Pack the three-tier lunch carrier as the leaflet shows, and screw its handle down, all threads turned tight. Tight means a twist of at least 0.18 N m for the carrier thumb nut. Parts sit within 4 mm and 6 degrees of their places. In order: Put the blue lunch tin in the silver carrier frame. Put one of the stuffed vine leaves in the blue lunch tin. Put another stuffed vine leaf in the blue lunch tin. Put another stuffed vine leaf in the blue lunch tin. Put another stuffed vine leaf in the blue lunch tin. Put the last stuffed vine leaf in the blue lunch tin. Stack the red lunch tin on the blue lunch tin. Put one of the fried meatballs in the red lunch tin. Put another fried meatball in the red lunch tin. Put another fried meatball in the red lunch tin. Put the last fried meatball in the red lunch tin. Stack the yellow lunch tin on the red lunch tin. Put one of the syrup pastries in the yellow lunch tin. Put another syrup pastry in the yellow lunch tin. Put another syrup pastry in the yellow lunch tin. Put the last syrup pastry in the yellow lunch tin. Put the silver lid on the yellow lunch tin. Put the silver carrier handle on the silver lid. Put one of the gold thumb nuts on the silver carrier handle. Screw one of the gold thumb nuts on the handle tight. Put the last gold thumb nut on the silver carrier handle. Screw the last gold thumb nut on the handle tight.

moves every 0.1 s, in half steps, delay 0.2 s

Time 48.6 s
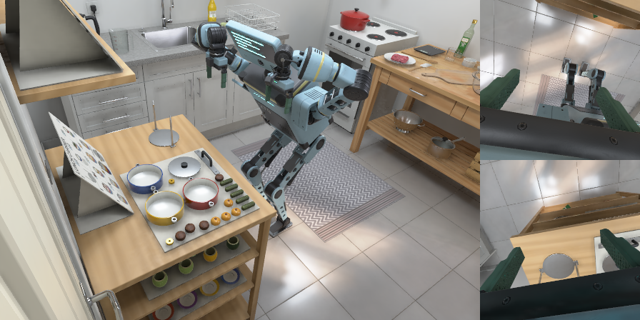C537 R484675622501600500559500419110e462649691 L550672567500600500442500581110e623637555

hold
R500496500e495504496 L500496500
R500486500e488510486 L501486502e505482509
R501472502e487508480 L501472502e506466515
R501462502e492496480 L501460502e506456517
R503452501e502476486 L500452500e504452516
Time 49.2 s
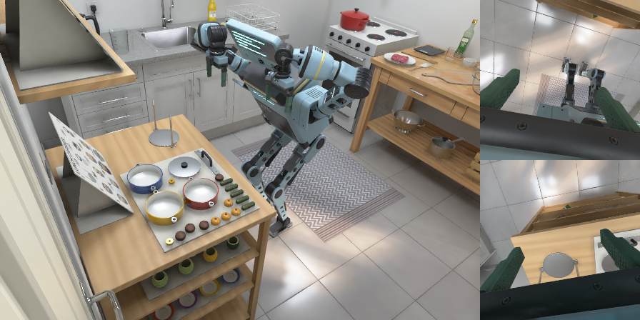C537 R484672622501600500559500419110e461650689 L550669567500600500442500581110e623636556

R502450499e508462494 L502450499498500501500e503452514
R500452500499500503500e510456502 L502452499e504454512
R500456500e508456503 L500456500e503456510
R500458500e506458504 L501460502e502456508
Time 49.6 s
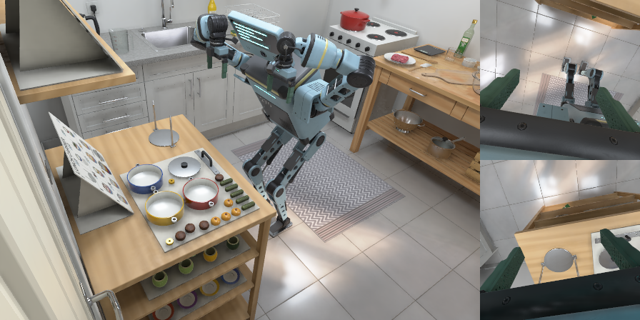C537 R484661622500600500559499419110e461645686 L550658568500600499442501581110e624625560

R500460500e506460504 L500460500e502456508
R500460500e506460504 L500460500e502456508
R500460500e506460504 L500460500e504456507
R501458502e506458504 L500458500e505454509
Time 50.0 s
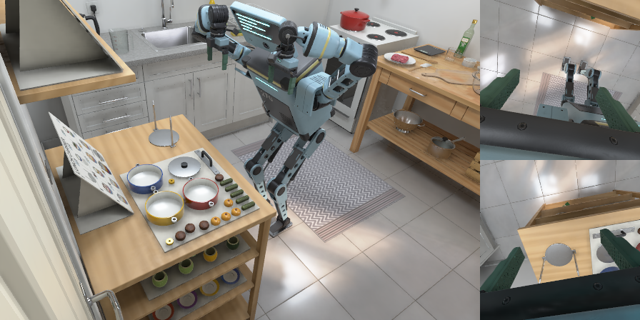C537 R485652622500600499559500419110e463635687 L550649568500600499442501581110e625615562

R501460502e506460504 L500460500e505454509
R500462500e506460504 L500462500e504454507
R499462498e505462502 L500462500e502452508
R499468498e505464502 L497468499e503452505
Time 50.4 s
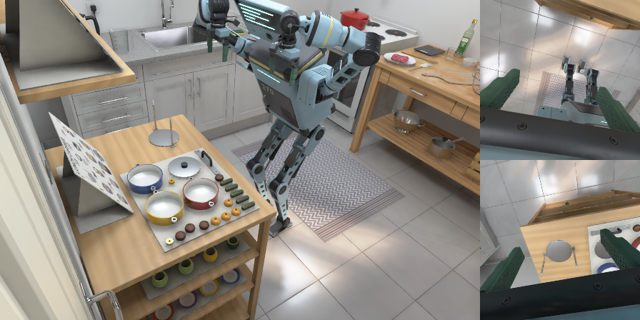C537 R485643622500600499559500419110e465626688 L550640568500600499442501581110e625605564

R496482497501500497500e502474504 L496482497e501462502
R495498498 L496496497502500499500e497482499
hold
R500500500
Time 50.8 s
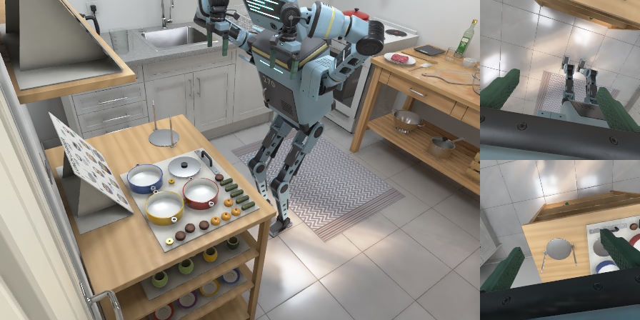C537 R484637622501600500559499419110e466618688 L550634567500600499442501581110e625595565

hold
L503498501
hold
B501501501
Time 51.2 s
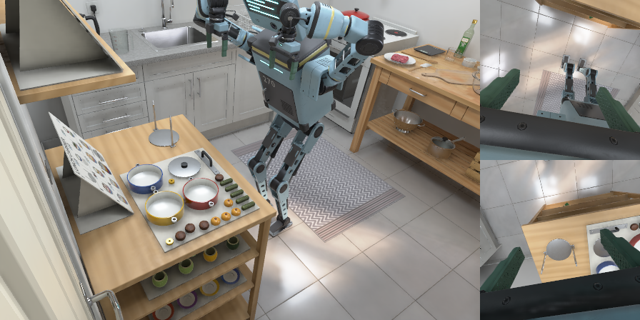C537 R484638622501600500559499419110e465619688 L550635567500600500442500581110e625595564

B502504502
B504507503
B506510504
B507513506
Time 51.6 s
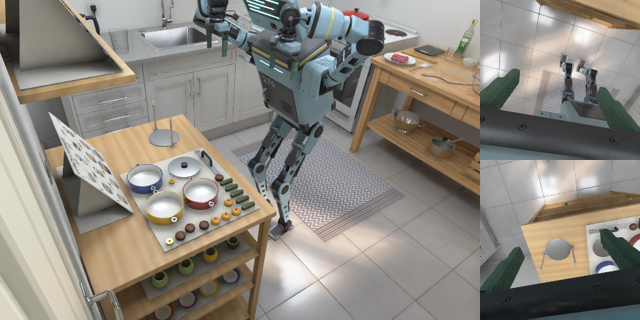C537 R484638621501600500559499419110e465619687 L550635566500600500441500581110e626595564

B508515507
B510518508
B512520510
B513523511
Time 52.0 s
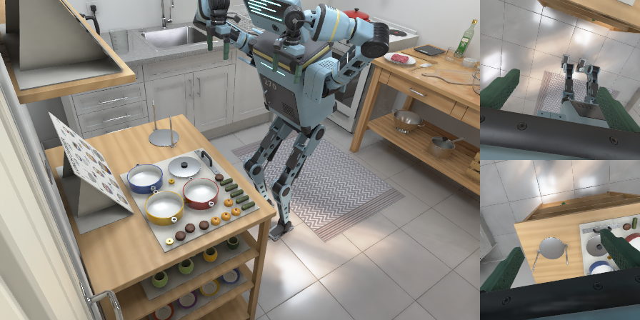C537 R486638612501600500561499420110e466619679 L553635559500600500440500580110e628595558

B514525512
B515528513
B516530514
B518531515
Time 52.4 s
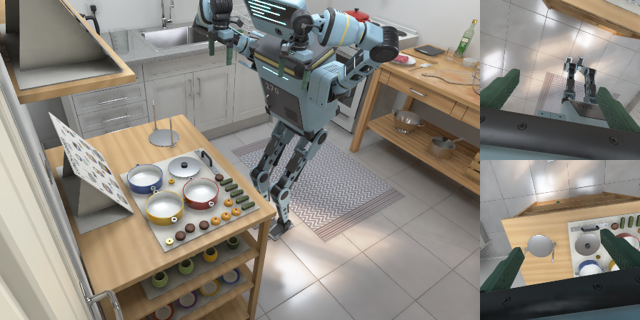C537 R490638596501600500563499423110e467619664 L558635546500600500437500578110e633595549

B519533515
B519535516
B520536517
B520537518
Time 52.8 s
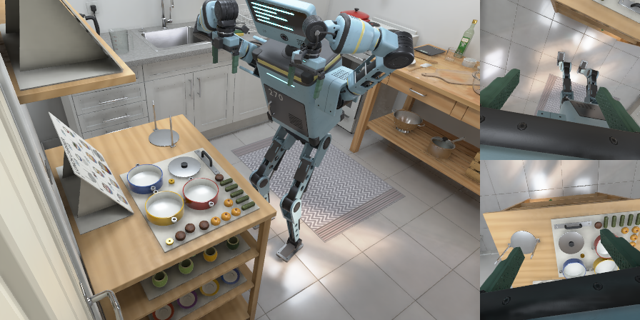C537 R495638576501600500567499426110e469618643 L566635529500600500433500575110e641595535

B521538518
B521538518
B522539518
B522539518
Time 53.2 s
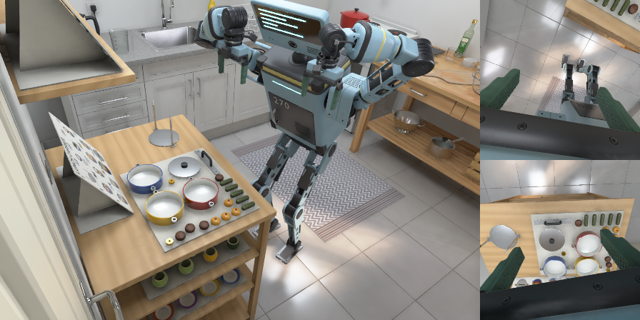C537 R503638553501600500571499429110e473619618 L576635509500600500429500571110e650595520

B522539518
B521539518
B521539518
B521538518
